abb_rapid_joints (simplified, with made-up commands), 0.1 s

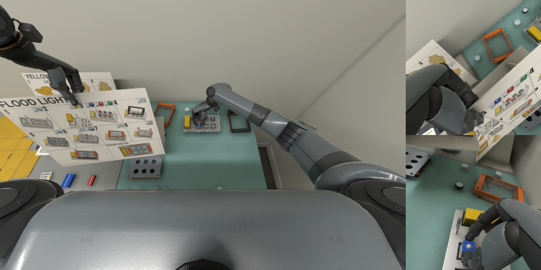R joints 45 24 -54 74 82 -64 -28, 529 21 55, -34 3 -94, 27 96 -7, 6, tips 18 31 123, 25 61 125, 6 44 66, -13 42 59. L joints 50 120 -44 128 112 -76 31, 404 385 377, -50 -2 -86, -86 -4 50, 0, tips 17 -37 123, 24 -52 125, 6 -50 125, -14 -42 56. Torso joints 754. Base. Head 0 62. Camera 115 1 689, 47 0 -88, 0 -100 0
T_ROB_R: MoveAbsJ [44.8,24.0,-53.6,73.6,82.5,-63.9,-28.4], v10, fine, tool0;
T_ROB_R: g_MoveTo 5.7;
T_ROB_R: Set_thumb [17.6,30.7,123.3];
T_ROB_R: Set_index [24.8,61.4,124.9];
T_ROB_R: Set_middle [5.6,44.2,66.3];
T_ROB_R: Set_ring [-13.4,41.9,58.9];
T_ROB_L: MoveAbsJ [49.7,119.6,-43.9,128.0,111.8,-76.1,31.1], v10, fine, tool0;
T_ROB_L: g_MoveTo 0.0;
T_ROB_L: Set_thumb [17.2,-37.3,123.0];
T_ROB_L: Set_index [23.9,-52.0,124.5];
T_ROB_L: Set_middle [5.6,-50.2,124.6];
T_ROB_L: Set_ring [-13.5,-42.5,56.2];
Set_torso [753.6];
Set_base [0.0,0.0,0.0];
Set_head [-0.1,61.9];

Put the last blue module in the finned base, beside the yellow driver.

T_ROB_R: MoveAbsJ [44.4,23.7,-53.4,72.9,82.7,-63.5,-29.5], v50, fine, tool0;
T_ROB_R: g_MoveTo 0.0;
T_ROB_R: Set_thumb [19.0,35.4,122.1];
T_ROB_R: Set_index [24.7,56.6,123.5];
T_ROB_R: Set_middle [5.6,44.2,66.4];
T_ROB_R: Set_ring [-13.6,41.9,59.0];
T_ROB_L: MoveAbsJ [49.7,119.4,-43.8,127.9,111.9,-76.4,31.2], v10, fine, tool0;
T_ROB_L: Set_thumb [20.0,-62.8,111.3];
T_ROB_L: Set_index [22.9,-40.4,119.5];
T_ROB_L: Set_middle [5.6,-39.6,118.5];
T_ROB_L: Set_ring [-13.4,-42.5,56.1];
Set_base [-0.1,0.0,0.0];
Set_head [-0.1,61.8];
